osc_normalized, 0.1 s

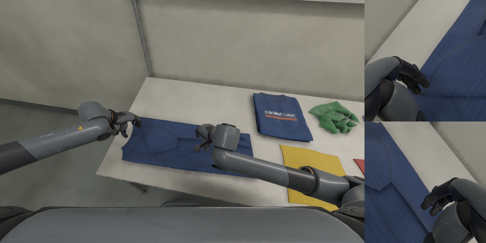R 405 -94 939, -8 -2 -100, 97 25 -8, 60, tips 17 8 124, 27 85 125, 6 85 125, -16 85 121. L 472 247 933, -9 5 -99, -84 54 11, 60, tips 17 -9 124, 27 -85 125, 6 -85 124, -16 -85 121. Base. Head 0 55. Camera 122 0 1506, 57 0 -82, 0 -100 0

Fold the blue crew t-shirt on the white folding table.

[-0.020, 0.123, -0.005, 0.003, -0.008, 0.088, -0.25, 0.000, 0.000, 0.000, 0.000, 0.000, 0.000, 0.000, 0.000, 0.000, 0.000, 0.000, 0.000, 0.064, -0.007, -0.004, -0.004, 0.001, -0.105, -0.25, 0.000, 0.000, 0.000, 0.000, 0.000, 0.000, 0.000, 0.000, 0.000, 0.000, 0.000, 0.000, 0.000, 0.000, 0.000, 0.000, 0.000]
